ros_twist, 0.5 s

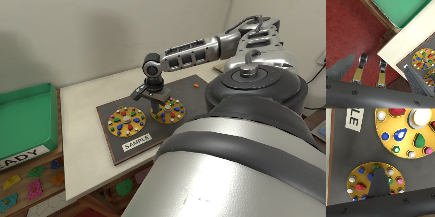R 311 -406 826, 0 0 -100, 100 -1 0, 0. L 462 -13 1089, 0 0 -100, 0 -100 0, 110. Base. Head -60 45. Camera 80 -71 1249, 35 -61 -71, -87 -50 0

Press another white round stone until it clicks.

right_twist: {linear: {x: 0.023, y: -0.022, z: -0.056}, angular: {x: 0.00, y: 0.00, z: 0.00}}
right_gripper: {position: 0.000}
left_twist: {linear: {x: 0.000, y: 0.000, z: 0.000}, angular: {x: 0.00, y: 0.00, z: 0.00}}
left_gripper: {position: 0.110}
cmd_vel: {linear: {x: 0.000, y: 0.000}, angular: {z: 0.000}}
head: {pan: 0.00, tilt: 0.00}
